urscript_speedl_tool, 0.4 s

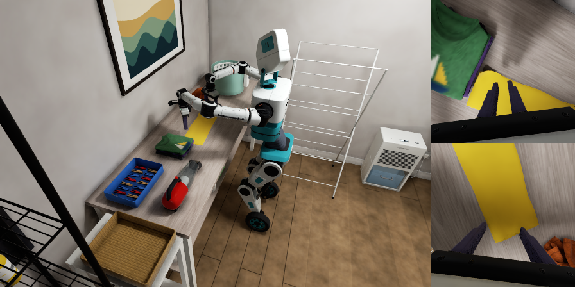R -41 1042 1741, 1 100 1, -70 0 72, 88. L -216 1034 1488, 0 100 0, -27 0 96, 24. Base. Camera 1111, 0 62 78, 100 0 0

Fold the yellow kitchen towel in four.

speedl(in_tool([0.026, -0.064, -0.028, 0.00, 0.01, 0.57]), a=5) # right
rq_move(99) # right
speedl(in_tool([-0.017, 0.068, -0.029, 0.01, -0.01, 0.29]), a=5) # left
rq_move(189) # left
set_base([0.000, 0.000, 0.000])
